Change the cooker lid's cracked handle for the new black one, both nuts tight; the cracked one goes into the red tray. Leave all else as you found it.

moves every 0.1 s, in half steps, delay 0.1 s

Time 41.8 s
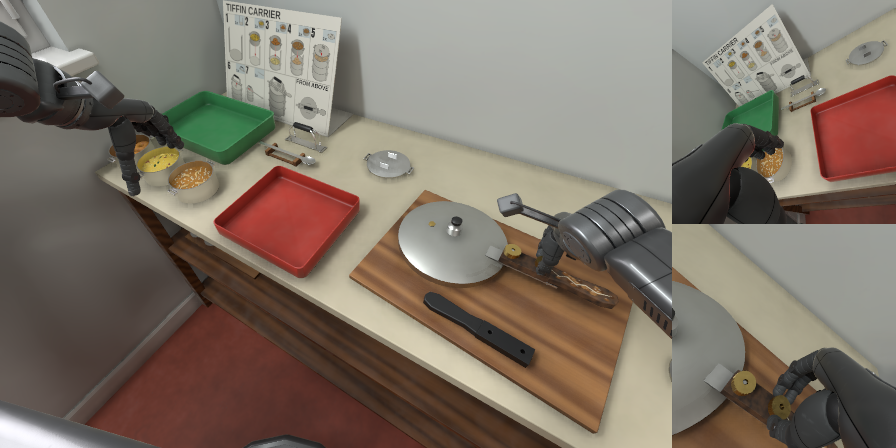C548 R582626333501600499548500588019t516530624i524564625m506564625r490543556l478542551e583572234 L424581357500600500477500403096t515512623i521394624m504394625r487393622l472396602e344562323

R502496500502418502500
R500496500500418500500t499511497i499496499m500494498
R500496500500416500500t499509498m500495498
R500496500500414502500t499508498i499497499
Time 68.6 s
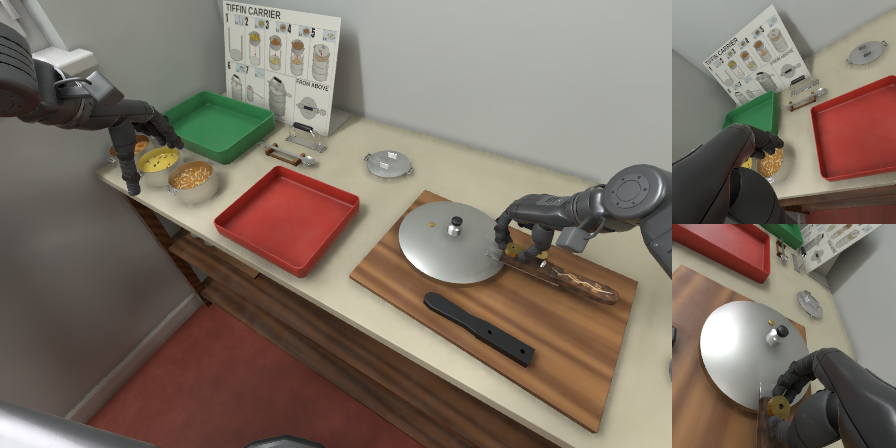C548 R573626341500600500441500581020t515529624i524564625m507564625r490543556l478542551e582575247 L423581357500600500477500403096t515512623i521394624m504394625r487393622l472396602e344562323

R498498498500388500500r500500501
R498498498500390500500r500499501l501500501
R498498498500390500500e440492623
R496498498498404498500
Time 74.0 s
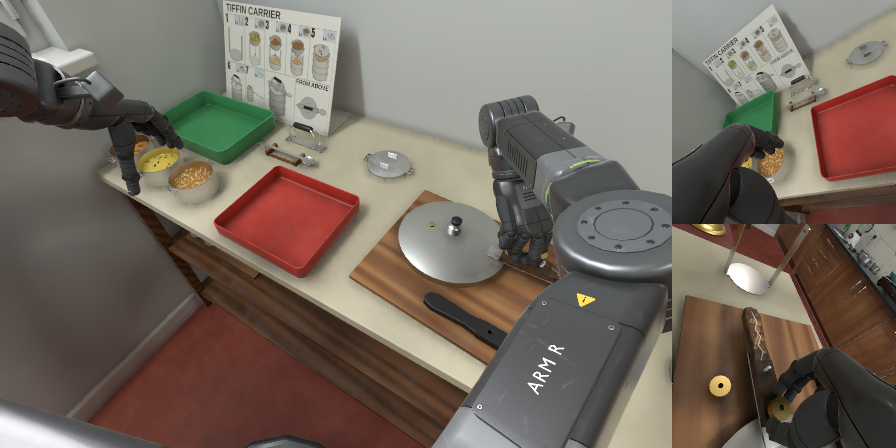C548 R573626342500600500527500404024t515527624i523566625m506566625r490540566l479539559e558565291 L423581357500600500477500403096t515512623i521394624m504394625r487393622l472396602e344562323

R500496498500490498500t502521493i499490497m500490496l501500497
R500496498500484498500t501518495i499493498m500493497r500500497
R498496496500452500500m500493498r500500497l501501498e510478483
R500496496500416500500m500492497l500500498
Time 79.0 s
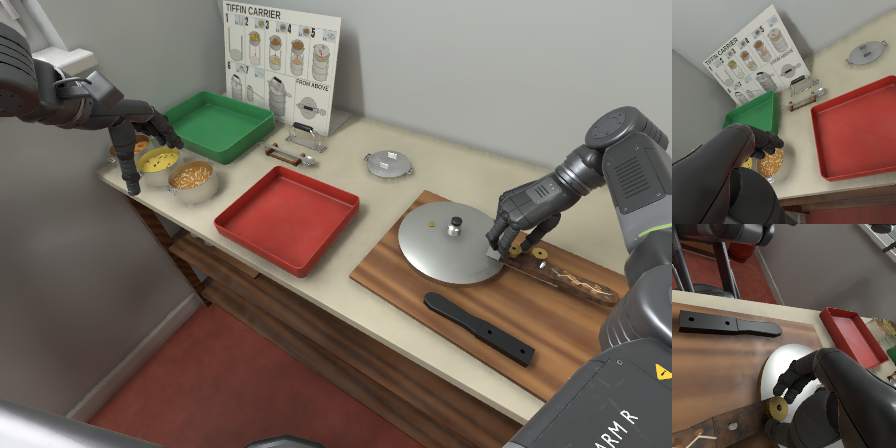C548 R572625342500600500401500488025t515526625i524566625m506565625r490541561l478540556e570575277 L423581357500600500477500403096t515512623i521394624m504394625r487393622l472396602e344562323

R500490496502612500500t500496500l500500502
R498492496502612502500t500498500i500503501r500500502
R498492498502608500500r500500502
R498496500502604500500l500500501e518492414
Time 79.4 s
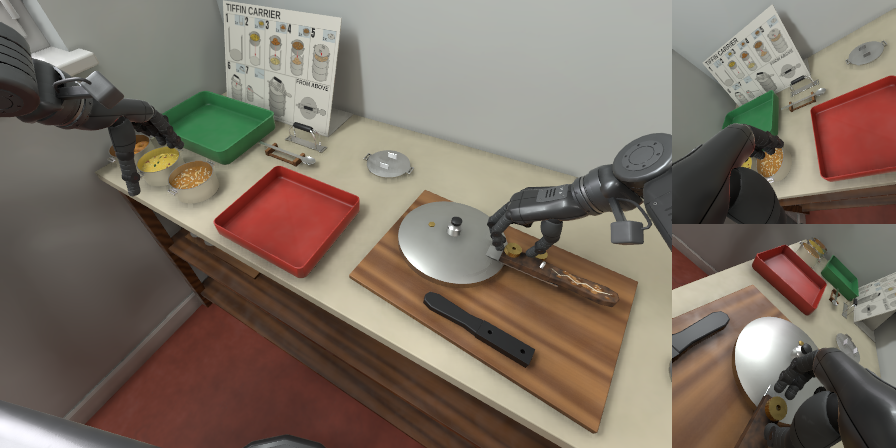C548 R572624341501600499418501557035t515521624i524571625m506571625r490541563l478540557e580575255 L424581357500600500477500403096t515512623i521394624m504394625r487393622l472396602e344561323

R498496500502596500500
R496496498502590502500r500499501
R496496498502586500500
R496498498502586500500r500499501l501499501
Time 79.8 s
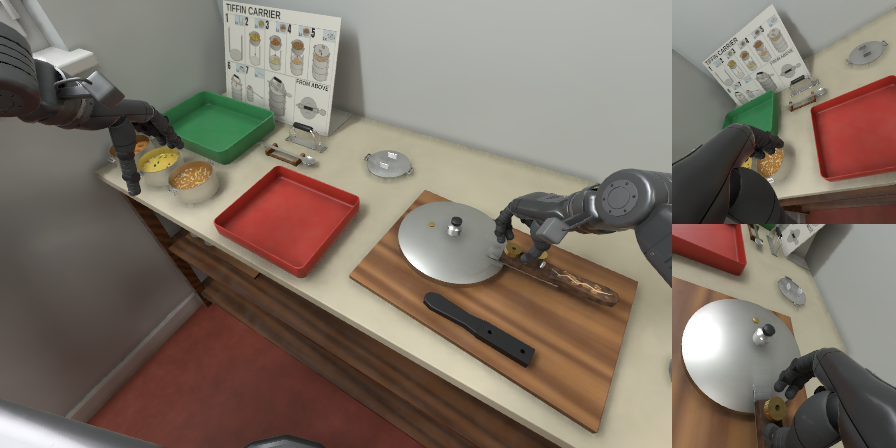C548 R572624341500600499472501596035t515521625i524572626m506571625r490541565l478540558e583573241 L423581357500600500477500403096t515512623i521394624m504394625r487393622l472396602e345562323

R498498500502588500500
R498496500502592500500
R498496500500594500500
R498496500500602500500
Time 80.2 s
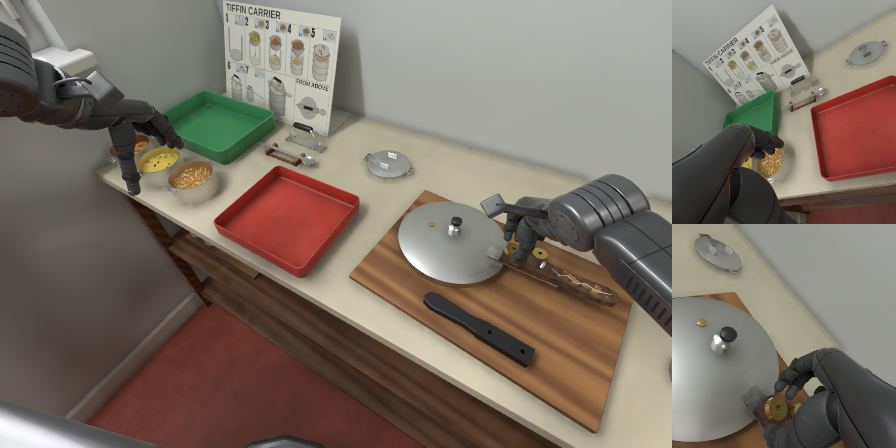C548 R572624341500600500533500594035t515521625i524572626m506571625r490540566l479539559e583573241 L423581357500600500477500403096t515512623i521394624m504394625r487393622l472396602e345562323

R498496500500608498500
R498498500500612498500
R500498498498614500500e466472602
R500498498498612500500
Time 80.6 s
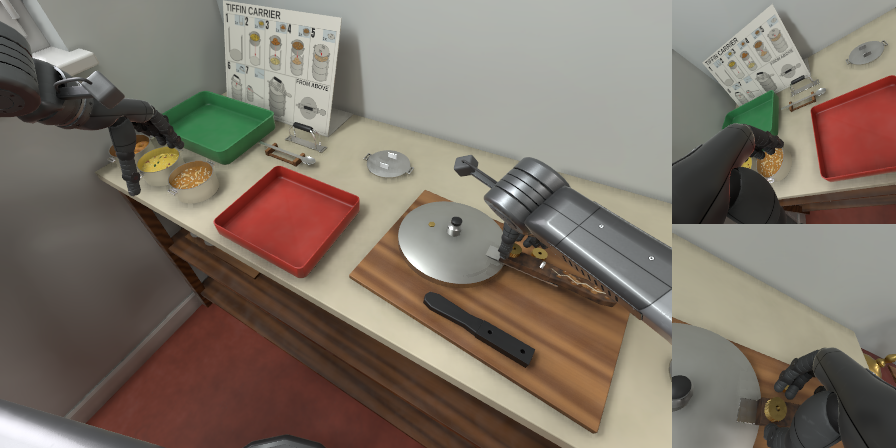C548 R572624341500600501588500548035t515521625i524572626m506571625r490540566l479539559e580570255 L423581357500600500477500403096t515512623i521394624m504394625r487393622l472396602e345562323

R500496498498614498500
R496500496498614500500e451486591
R496500496496612500500e442468586
R498498498498614500500e440470580
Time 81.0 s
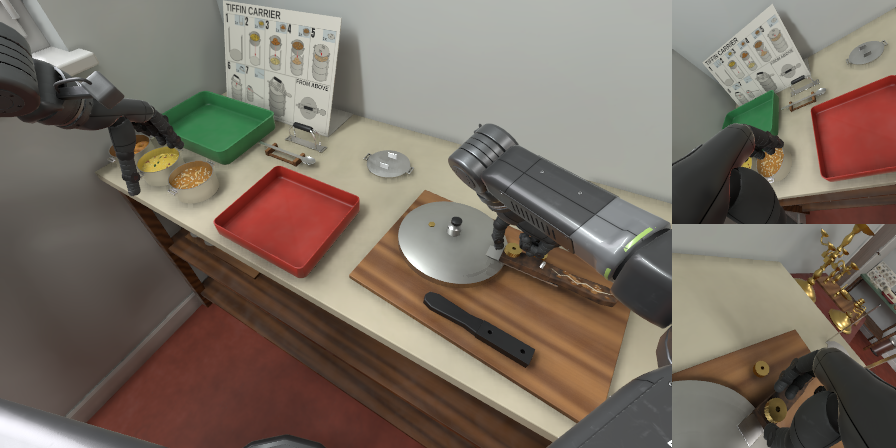C548 R572624341500600501596500473035t515521625i524572626m506571625r490540566l479539559e572567273 L423581357500600500477500403096t515512623i521394624m504394625r487393622l472396602e345562323

R498500498498612500500e443486570
R500504498500612500500
R500504498500604500500e457514553
R500504498500568500500
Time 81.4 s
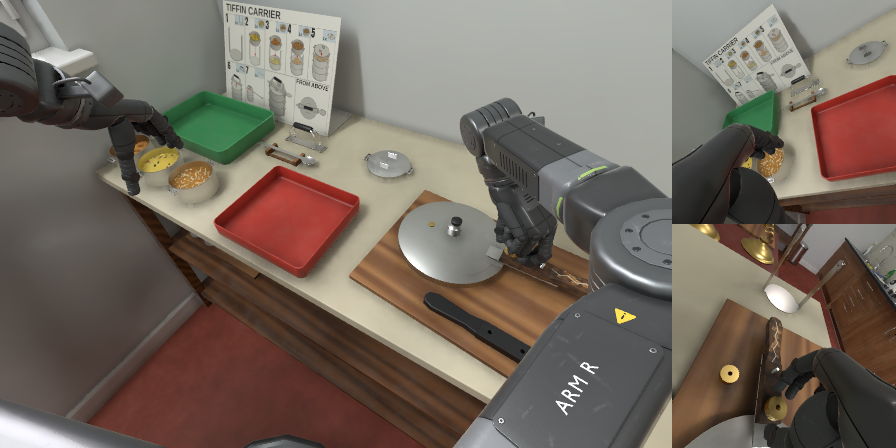C548 R572625341500600500548500412035t515521625i524572626m506571625r490540566l479539559e561563287 L423581357500600500477500403096t515512623i521394624m504394625r487393622l472396602e344561323

R500496500500528500500
hold
R498498496
hold
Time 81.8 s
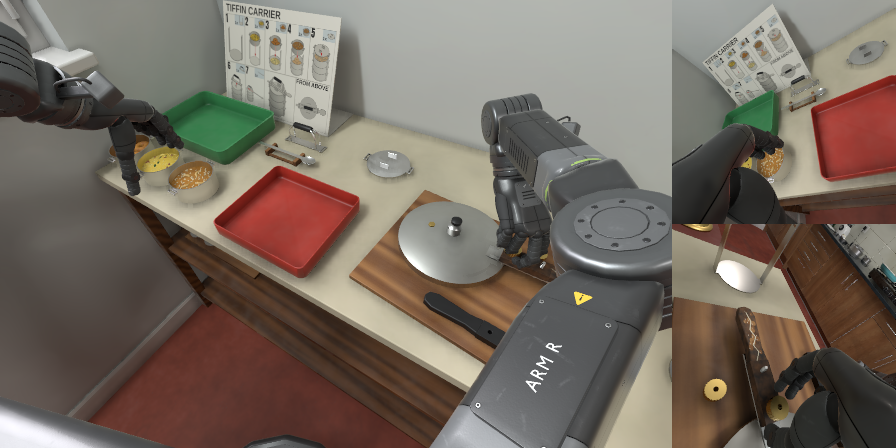C548 R572625341500600500519500402035t515521625i524572626m506571625r490540566l479539559e558565291 L423581357500600500477500403096t515512623i521394624m504394625r487393622l472396602e344562323

hold
R502500498500496500500t500506500i500493500m500496501
R502500498500492500500
R502500498500490500500t500506500i500494500m500495501
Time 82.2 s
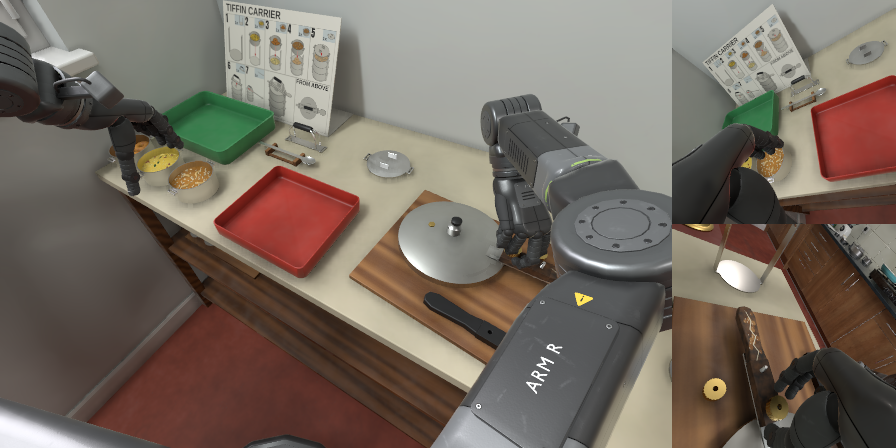C548 R572626341500600500520500402033t515522625i524570626m506571625r490540566l479539559e558565291 L423581357500600500477500403096t515512623i521394624m504394625r487393622l472396602e344562323

R500500498502490500500t500501499m500499499
R500500498502490500500t500506499i499496499m500496499r500500499
R500498498500490500500t501514496i499493497m500493497r500500497l500500498
R500498498500490500500t502521494i498489496m500490496
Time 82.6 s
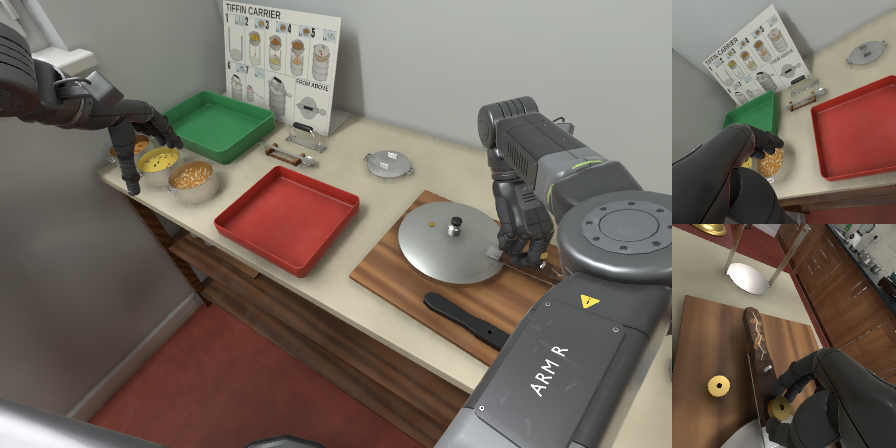C548 R573626341500600500527500404023t515527624i524564626m506566625r490540566l479539559e559564290 L423581357500600500477500403096t515512623i521394624m504394625r487393622l472396602e344562323

R500498498500484498500i499489497m500492497r500500497l501500497
R500496496500450500500r500500497e510476481
R500496496500414500500t501515496i499492498m500495499r500500497l501501498
R500496496500394500500t500510497i498494498m500497499r500500497l500500498
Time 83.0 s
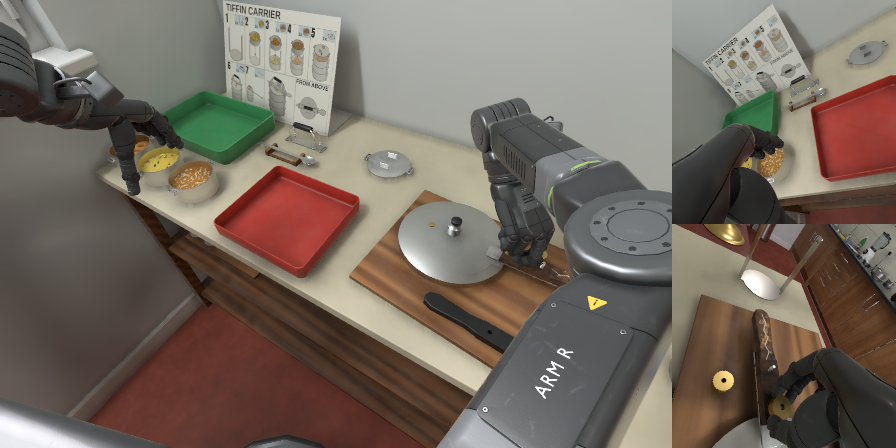C548 R572626342500600500543500410017t516530624i524562625m506563624r490540562l479539556e560562288 L423581357500600500477500403096t515512623i521394624m504394625r487393622l472396602e344562323

R500498496500392500500t500509497i499496498m500498499r500500497l500500498e536472442 Le500502502
R500498498500390500500t500507498i499496499m500499499l500500498
R498498498500390500500t500507498i499497499r500501498l500501498e549500423
R498498498500390500500t500509498i499496499l500501498e556526414
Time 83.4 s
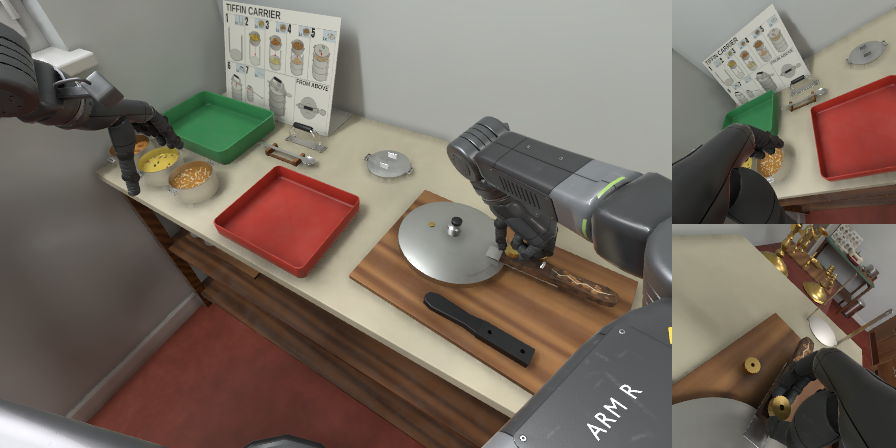C548 R572626341500600500593500463019t516529624i524562625m506564624r490540559l479540554e567556277 L423581357500600500477500403096t515512623i521394624m504394625r487393622l472396602e344562323

R500498498500390500500t500510497i499494498m500497499
R502496496502390500500t500511497i499493498m500496499r499501499l500501499
R500496496502390500500t500512497i499493498l500501499
R500496498502390500500t500513497i499492498m500495499
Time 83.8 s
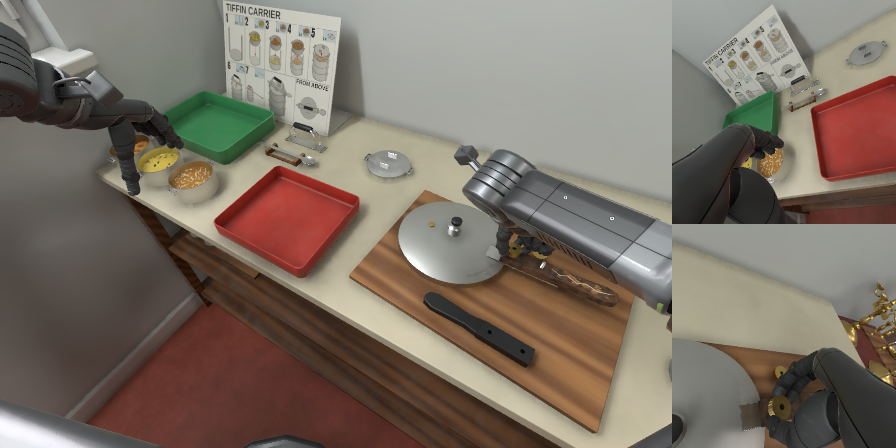C548 R572626341500600499592500539018t516530624i524563625m506564624r490541557l479541552e577562259 L423581357500600500477500403096t515512623i521394624m504394625r487393622l472396602e344562323

R500498498500390500500t500512497r500501499
R500498498502400502500
R502498498502410502500t499508498i499494499m500497499r500501499
R502498498502416502500t499504499i499496499m500498499r500501500
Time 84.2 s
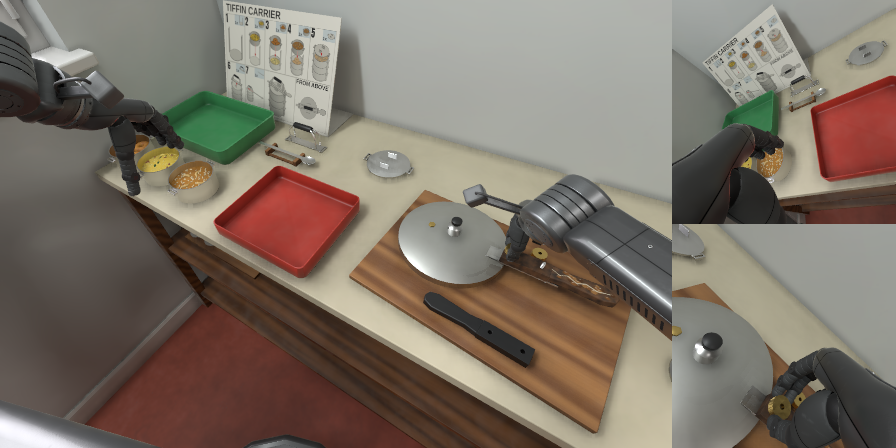C548 R572626341500600499541500591018t516530624i524563625m506564625r490542556l478542551e582569243 L424581357500600500477500403096t515512623i521394624m504394625r487393622l472396602e344562323

R500498500500418500500t499503499i499497499m500499499l500500501e503506494
R500498500500420500500t499502500r500500502l501499502
R500496500500418502500t499502499i500498499m501500500r500499503l501499503e498518520
R502496498500414502500t500505499i500497499m500499500r500499503e497530534
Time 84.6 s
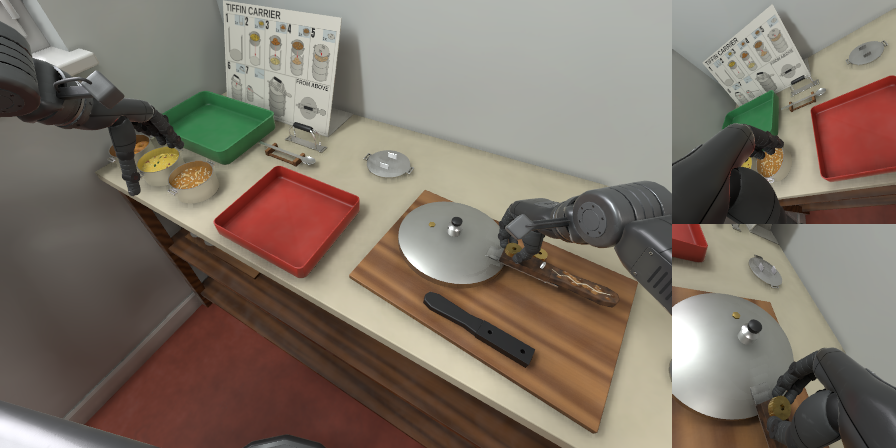C548 R572626341501600499485501599020t515529624i524563625m506564625r490542557l478541552e582571240 L423581357500600500477500403096t515512623i521394624m504394625r487393622l472396602e344561323

R500498498500408500500t500507498i499496499r500500501l500500501
R500498498500398500500t500508498i499494499m500497499r500501499l500500499
R498498498500392500500t500509498m500496499r500501498l500501498
R498498500500388502500i499493498r500501497
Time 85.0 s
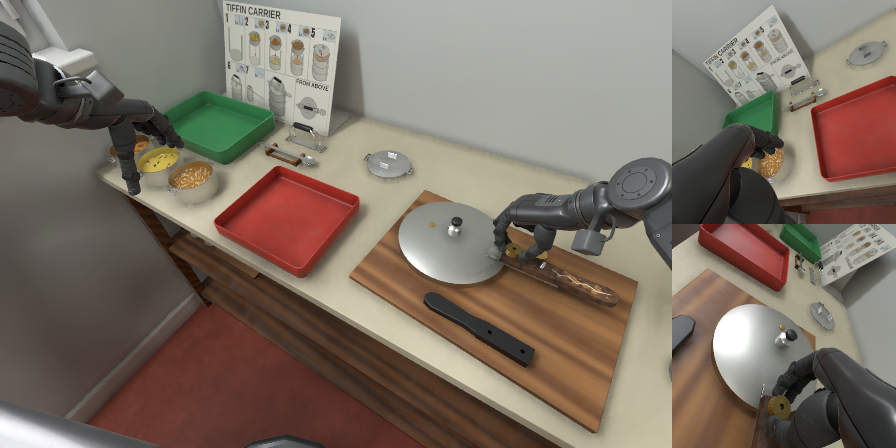C548 R572626341501600500429501570019t516530624i524564626m506565625r490542559l478541554e581575250 L424581357500600500477500403096t515512623i521394624m504394625r487393622l472396602e344562323

R498498500498388502500t499507498i499494498m500497499l500501498
R498498498498390500500t499505499i499496499e442496624
R498498498498402498500t499504499m500499500
R498496498498440498500i499497499r500500501l501499501
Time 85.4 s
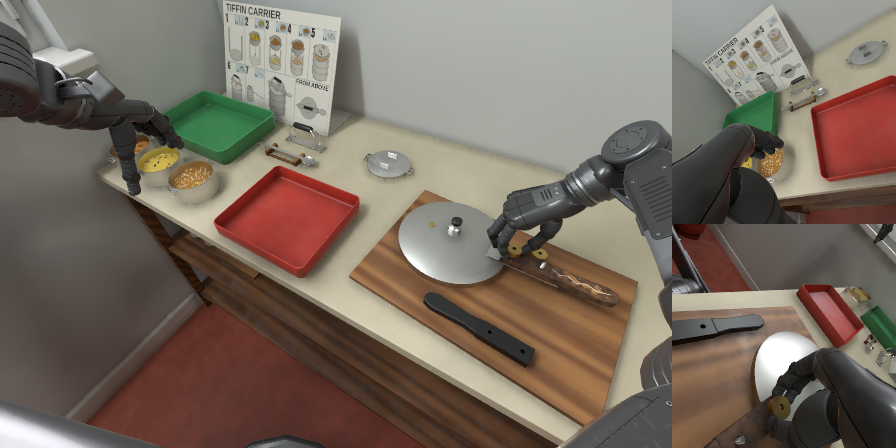C548 R572626341500600501400500501019t516529624i524563625m506564625r490543556l478542551e573576272 L424581357500600500477500403096t515512623i521394624m504394625r487393622l472396602e344562323

R498498498498476500500t499504499r500499502l501499502
Rt499504499m500500499
Rr500499502l500499502
hold
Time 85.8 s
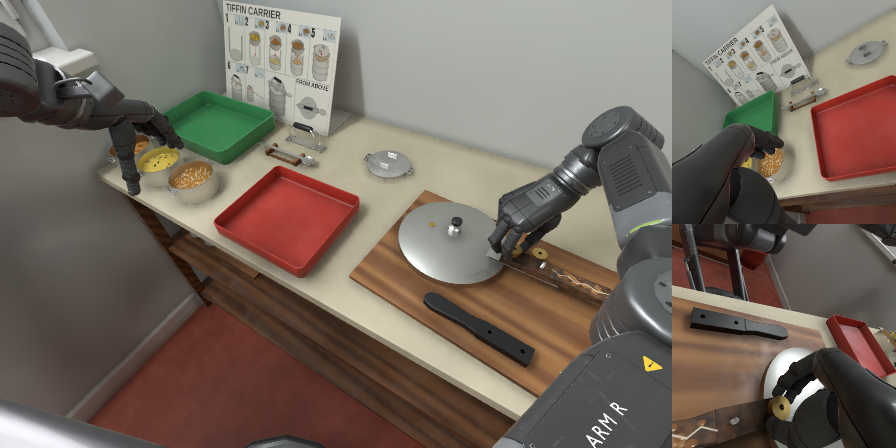C548 R572626341499600500403499474020t516529624i524563625m506564625r490542558l479541553e568576280 L423581357500600500477500403096t515512623i521394624m504394625r487393622l472396602e344562323

Rt499507498i500495499m500498500
Rt500511497i499494498m500496499r499501499l500501499
Rr499501498l500501498
hold
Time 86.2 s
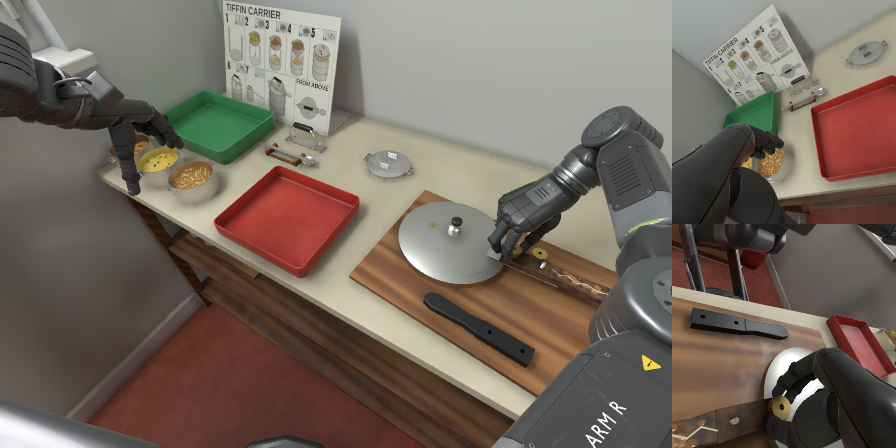C548 R572626341500600500403500474019t515530624i524563625m506564625r490542558l478541553e568576281 L423581357500600500477500403096t515512623i521394624m504394625r487393622l472396602e344562323

Rt500510498r500501498l500501498
Rr500501498
hold
Rt500508498i499495499m500497499
R498498498500502500500t500504499i500498500m500499500
R498498498500506500500t500499500i500501500m500501500r500500501
R498498498500510500500t500499500
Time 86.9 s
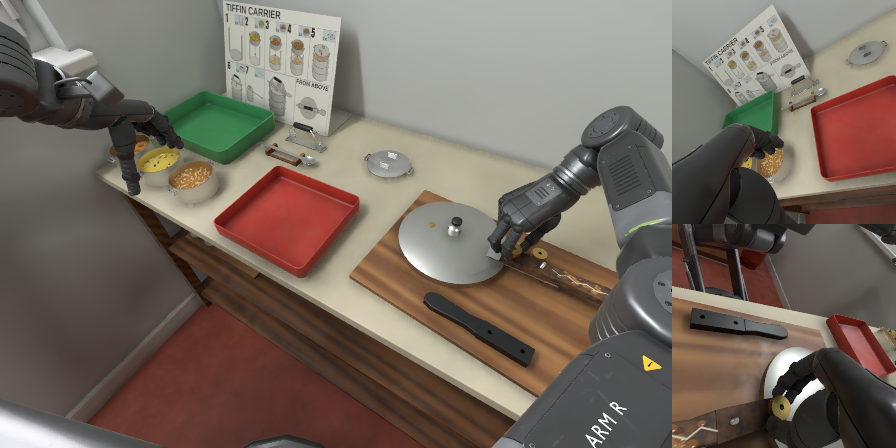C548 R572626341500600500403500475019t515529624i524563626m506564625r490543556l478542551e568576281 L423581357500600500477500403096t515512623i521394624m504394625r487393622l472396602e344562323

R498498498500512500500t500498500i500502500m500502500
R498496498500538498500t500498500i500502500m500503500e524494461
R498494498502576498500t500496500i500504500m500504500
R500490496502602500500t500495500i500506500m500505500r500500502l500500503
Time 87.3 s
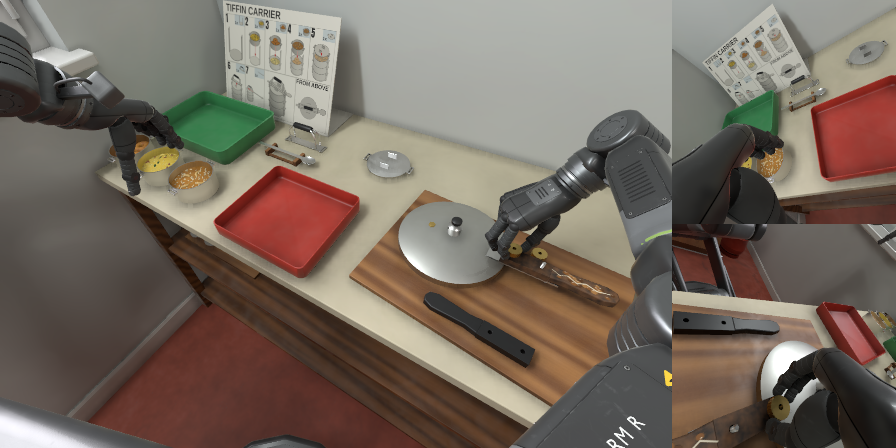C548 R572626341501600499400501495025t515526624i524565625m506567625r490543557l478542551e571575277 L423581357500600500477500403096t515512623i521394624m504394625r487393622l472396602e344562323

R500488496502612502500i500506500r500497504l501498505e549494383
R500490498502612502500r500499504l501497505e535488392
R498494498502610502500m500501501r500497504l501498504
R496494498502604500500r500498503l500500503
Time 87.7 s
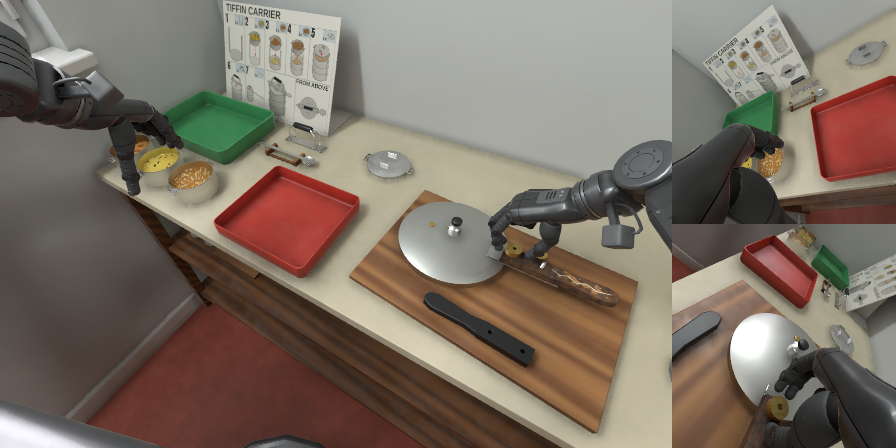C548 R573625341501600499424501565034t515522624i524572625m506571625r490541561l479539556e580574255 L424581357500600500477500403096t515512623i521394624m504394625r487393622l472396602e344562323

R496498498502596500500m500501500r500499503l500500502
R498496500502588500500r500500502l500500502
R498496500502584500500r500500502
R498496498502584500500r500500502
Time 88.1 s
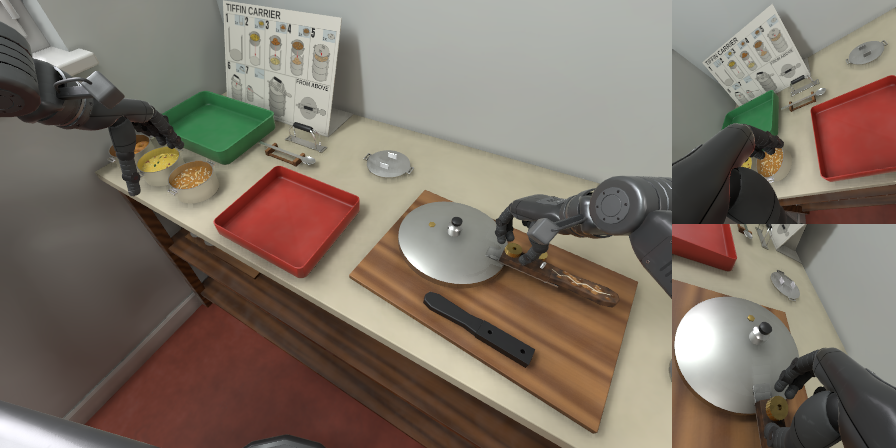C548 R572625341501600499480501598035t515522624i524572625m506572625r490540564l478539559e583573241 L423581357500600500478500403096t515512623i521394624m504394625r487393622l472396602e344562323

R498496498502584500500r500501501e500490502
R498496498502588500500r500501501
R498496500500594500500
R498498500500600500500
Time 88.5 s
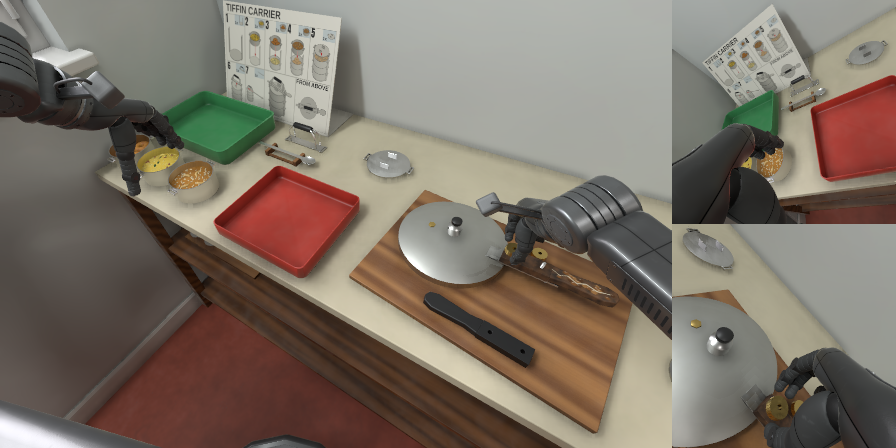C548 R572625341500600500539500592035t515522624i524572625m506572625r490540566l478539559e582572240 L423581357500600500477500403096t515512623i521394624m504394625r487393622l472396602e344562323

R498498500500608500500
R498498500500612500500
R498496500500612498500e468480602
R498498498498612500500
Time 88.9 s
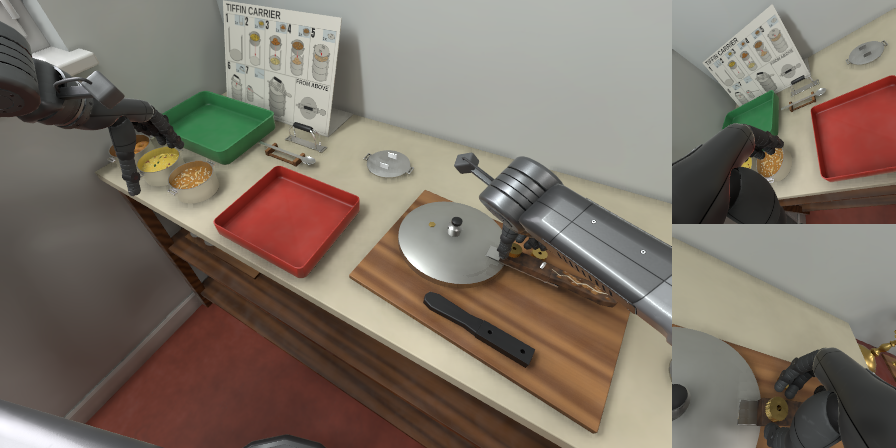C548 R572625341499600501591500542035t515522624i524572625m506572625r490540566l478539559e580569254 L423581357500600500477500403096t515512623i521394624m504394625r487393622l472396602e345562323

R500496498498614500500e456486599
R498498498496614500500e451484591
R498500496496612500500e444476588
R498502496498614500500e442478582
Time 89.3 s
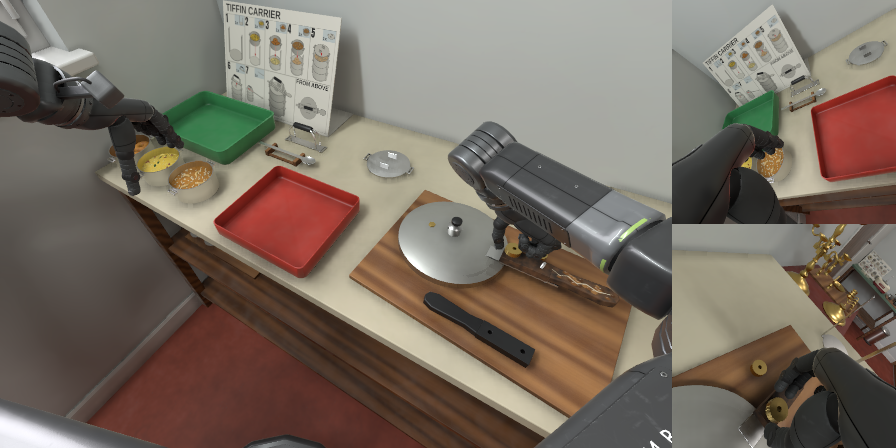C548 R572625341500600501594500465035t515522624i524572625m506572625r490540566l478539559e572566273 L423581357500600500477500403096t515512623i521394624m504394625r487393622l472396602e344562323

R498502498500612500500e443484574
R498504498500612500500
R498502498500606500500e457514553
R500502498500572500500
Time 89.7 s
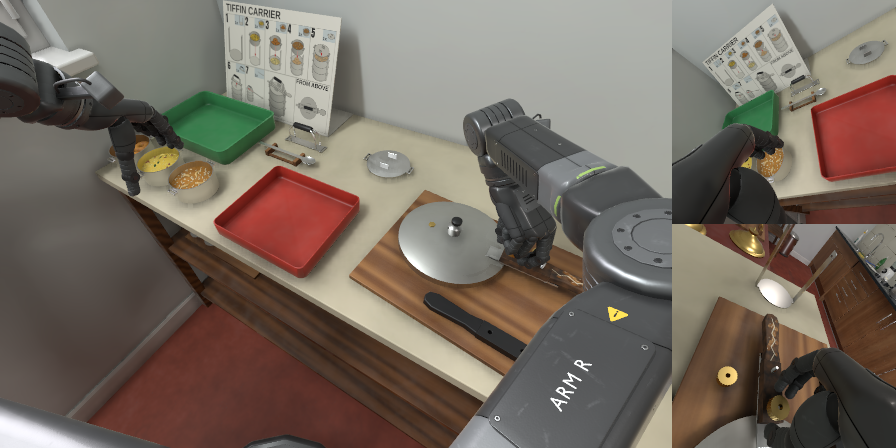C548 R572626341500600500541500409035t515522624i524572625m506572625r490540566l478539559e561563287 L423581357500600500477500403096t515512623i521394624m504394625r487393622l472396602e344562323

R500498500500530500500
hold
R498498498500500500500
hold
hold
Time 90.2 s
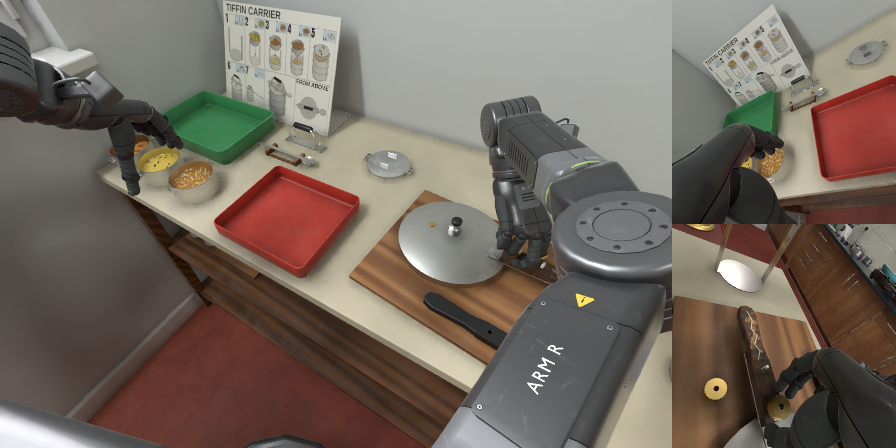C548 R572626341500600500520500402035t515522624i524572625m506572625r490540566l478539559e558565291 L423581357500600500477500403096t515512623i521394624m504394625r487393622l472396602e344562323

R500496498500496500500t500505500i500495500m500496500
R502496496500492500500
R502496496500490500500t500505500i500495500m500496500
R502496498500490500500t500504500i500496500m500496500
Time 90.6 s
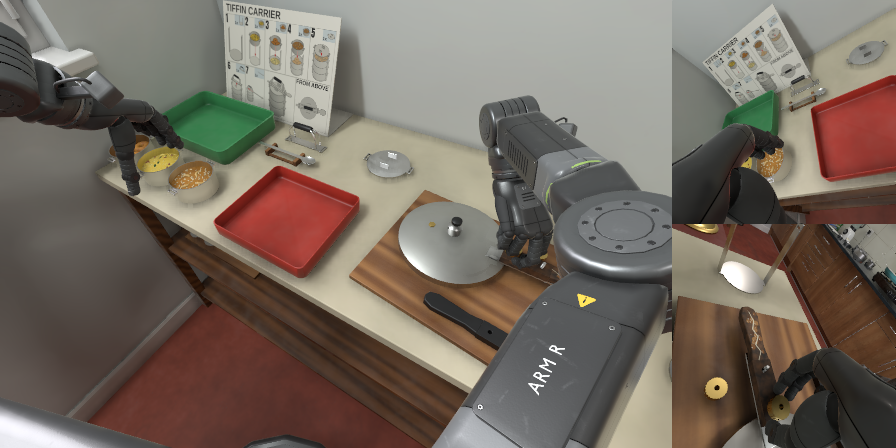C548 R572626341500600500523500403027t515526624i524568625m506569625r490540566l478539559e558565291 L423581357500600500477500403096t515512623i521394624m504394625r487393622l472396602e344562323

R500496498500490500500t499500500i500499500m500500501
R500498498500490500500t500506498i499497499m500497499r500500499
R500498498500490500500t501513496i499494498m500495498r500500497l501500498
R500498498500484500500t502521494i499490497m500490496
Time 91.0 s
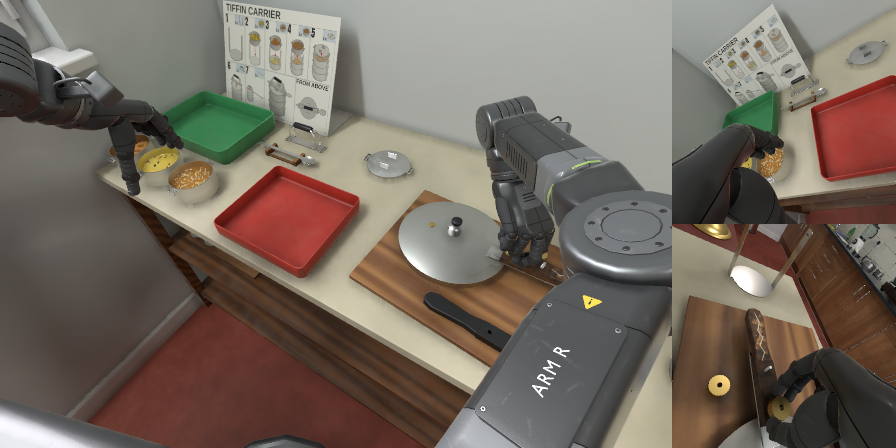C548 R573626341500600500530500405021t515529624i523564625m506566625r490540566l478539559e559564290 L423581357500600500477500403096t515512623i521394624m504394625r487393622l472396602e344562323

R500496496500450500500t502520494i499490497r500500497l501501497e512478479
R500496496502414500500t501519494r500500497
R500496496502396500500l501500498
R500496496500392500500t501518494r500500497l500500498e536474442 Le500502502
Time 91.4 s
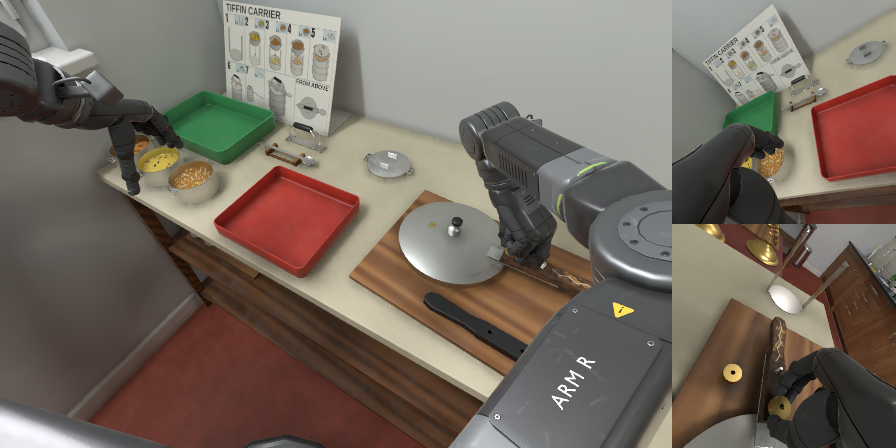C548 R573626341500600500566500425018t516531624i524563625m506564624r490540562l479540556e561561286 L423581357500600500477500403096t515512623i521394624m504394625r487393622l472396602e344561323

R500496498500390500500t501517495i499492498m499493498l500500498
R500496498500390500500t501516495m500494498r500501497l500500498
R500496498500390500500t501515495i499493498r500501497l500501498e552514412
R500498498500388500500t500513496i499494498m500495498l500501498e555536404
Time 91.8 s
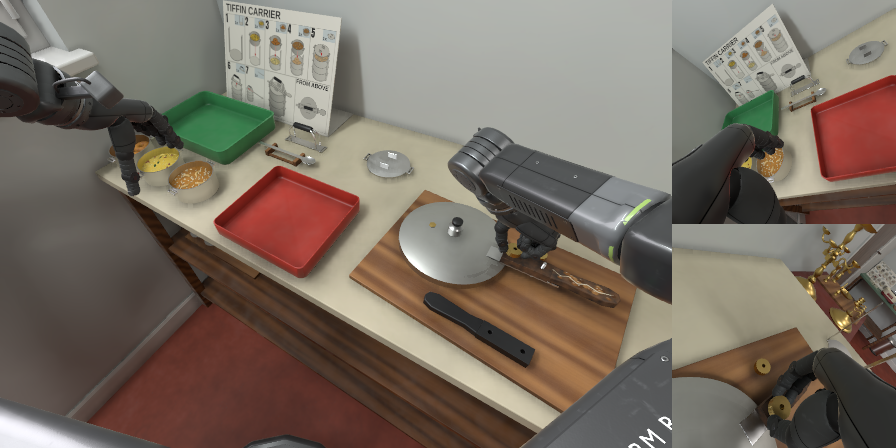C548 R572626341500600500600500492018t516530624i524563625m506564625r490541559l479540553e570557272 L423581357500600500477500403096t515512623i521394624m504394625r487393622l472396602e344562323

R500496498502390500500t500511497i499495499m500496499r500501498l500501498
R500496498502392500500t500510497m500497499
R500496498502390500500i499495499r499501499l500501499
R500496498500392500500t500509498r499501499
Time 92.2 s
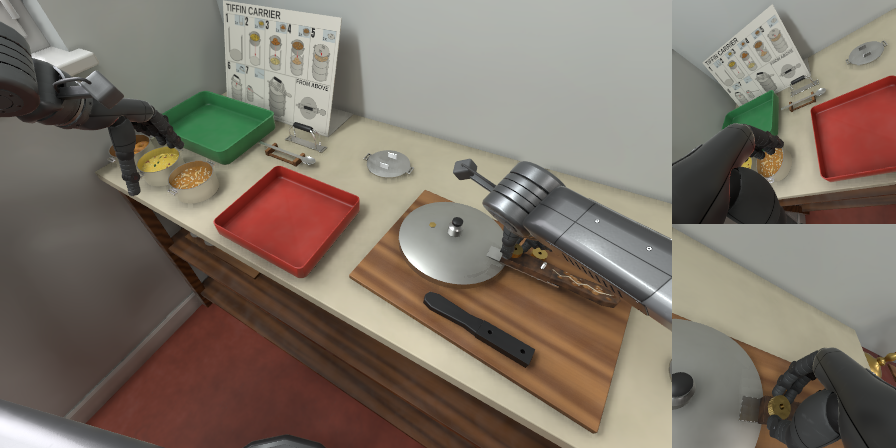C548 R572626341500600499577500564019t516530624i524564625m506565625r490542557l478541551e579564253 L423581357500600500477500403096t515512623i521394624m504394625r487393622l472396602e344562323

R500496498502400500500t500508498i499496499m500497499
R500498500502410502500t500507498r500501499
R500498500502414502500e506510477
R500496500500418502500t500507498r500501500
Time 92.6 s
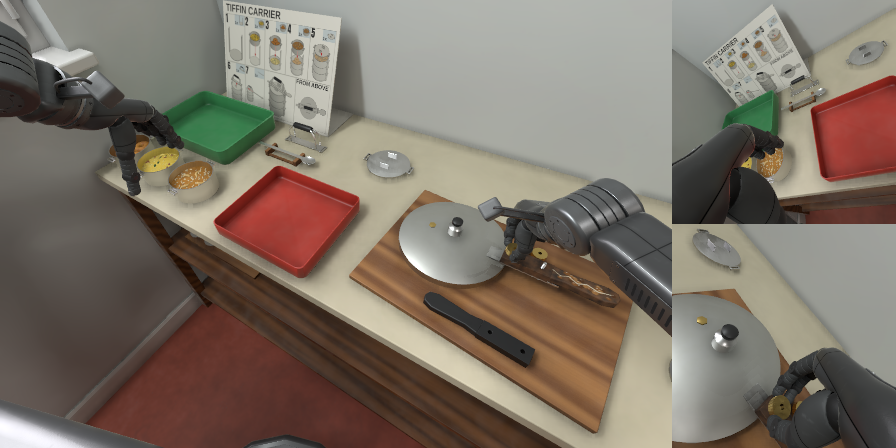C548 R572626341500600499519501598019t516530624i524564625m506565625r490543556l478542551e582570240 L424581357500600500477500403096t515512623i521394624m504394625r487393622l472396602e344562323

R500496500500418500500t500509498
R498496500502414500500e498518524
R498496500502410500500t500511497i499494498m500495498e498532536
R498498498500406500500
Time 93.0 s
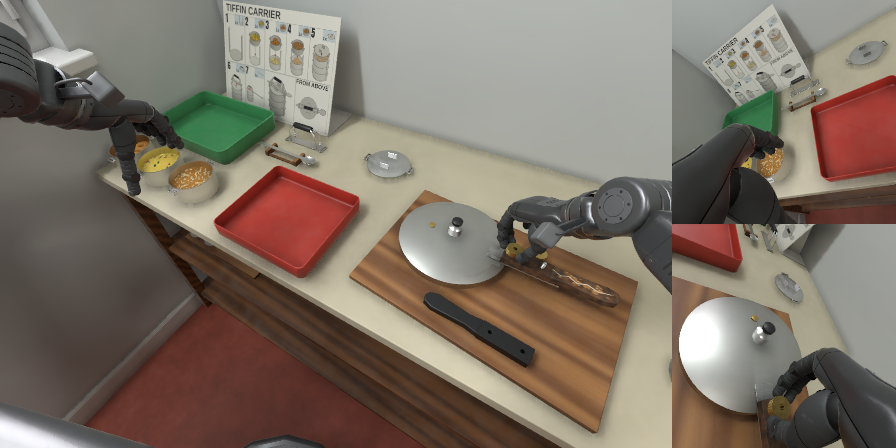C548 R573626341500600500462500592019t516530624i523563625m506565625r490543556l478542551e582572242 L423581357500600500478500403096t515512623i521394624m504394625r487393622l472396602e344561323

R498498498500398500500t500510498i499495499m500496499
R498496498500392500500
R498496498500388500500
R496498498498388500500t499509498m500497499
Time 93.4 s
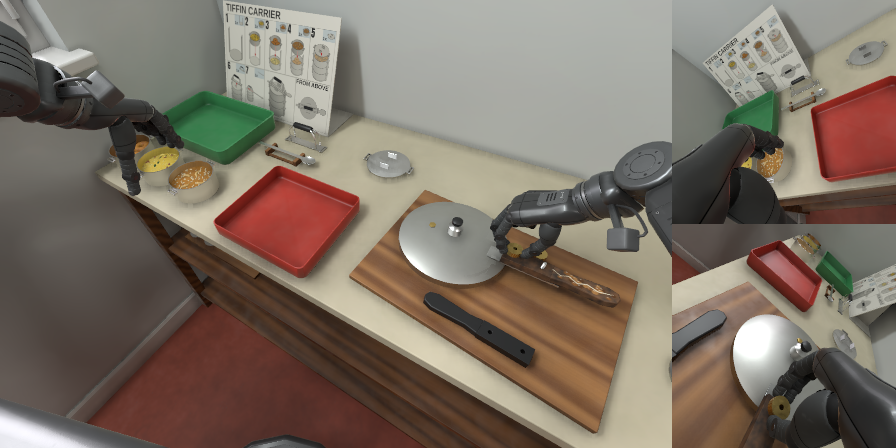C548 R573626341500600500411500545019t516530624i523563625m507564625r490543556l478542551e580576255 L424581357500600500477500403096t515512623i521394624m504394625r487393622l472396602e345562323

R496498498498388500500t499506498i500496499m500498499e438492625
R496498498498404498500t499505498i500497499m500499499r500500501l501499501
R496496498498444498500t499504499i500498499r500499502l501499502
R496498496498478498500r500499503l501499503
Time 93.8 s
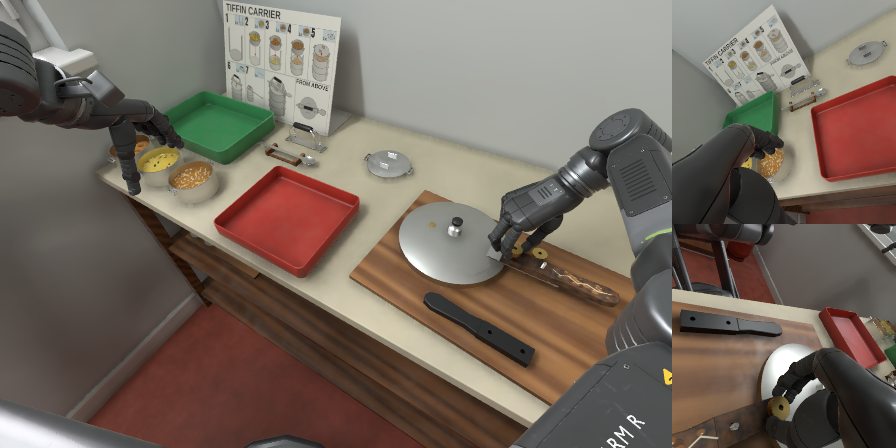C548 R573626341499600501402500478020t516529624i524563625m507564625r490543556l478542551e570575277 L423581357500600500477500403096t515512623i521394624m504394625r487393622l472396602e344561323

Rt499508498i500498499
Rt500513497i499496499m500497500l500500501
Rt500511497r500500499l500500499
R498496498500504498500t500504499i500498500m500499500r500500499l500500499
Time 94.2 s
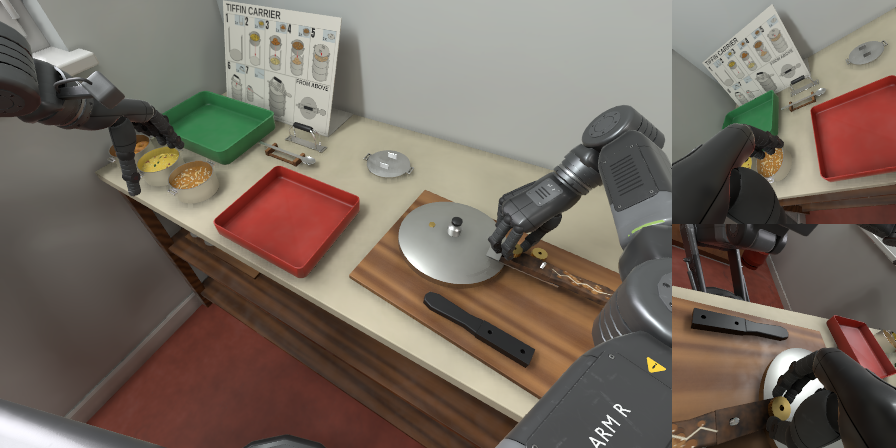C548 R572626341500600500403500474019t516529624i524563625m507564625r490542559l478541554e568575280 L424581357500600500477500403096t515512623i521394624m504394625r487393622l472396602e344561323

R498496498500508500500t500498500i501500500m500500499
R498496498500510500500t500498500i500501500m500501499
R498498498500512500500t500497500i500502499m500502499l500500501
R498496498500542498500t500497500i500503500m500503500
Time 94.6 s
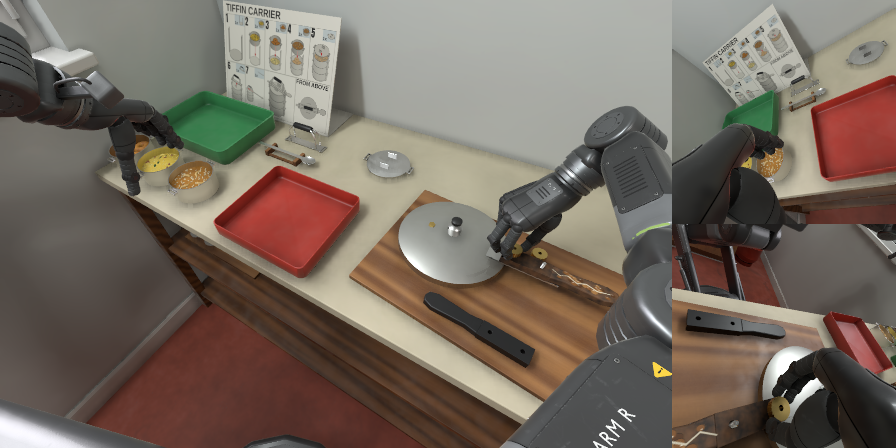C548 R572626341500600500402500479022t515527624i524564625m507565624r490542558l478541553e569575279 L423581357500600500477500403096t515512623i521394624m504394625r487393622l472396602e344561323

R500492498500580500500t500495500i500506500m500505500r500500501e546494419
R502490496500604500500i500506501m500505501r500500503l500500502e553494390
R500490496500612500500i500505500r500500504e547496385
R498492496502614500500l501498503e537498388
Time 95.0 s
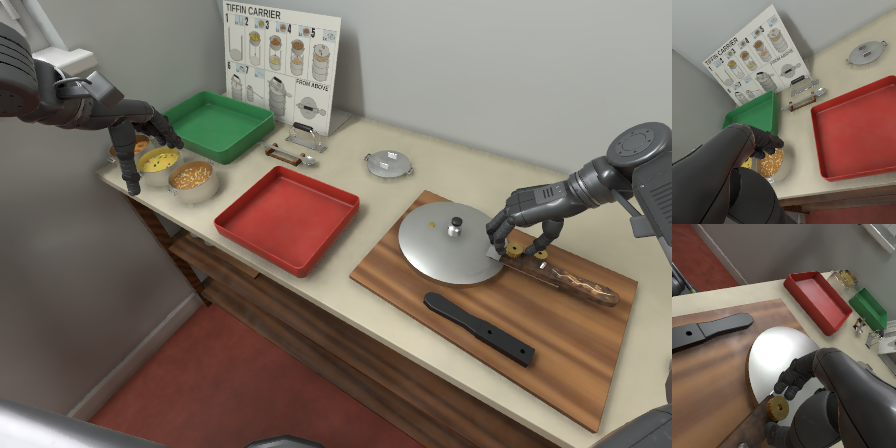C548 R573625341501600499406501533033t515522624i524570625m507570625r490542560l478541555e577575265 L423581357500600500477500403096t515512623i521394624m504394625r487393622l472396602e344562323

R498494498502612502500l501498503e526498395
R496494498502606502500r500500502l501499503
R496496498502594502500m500501500r500500502
R496496500502588500500l500500502
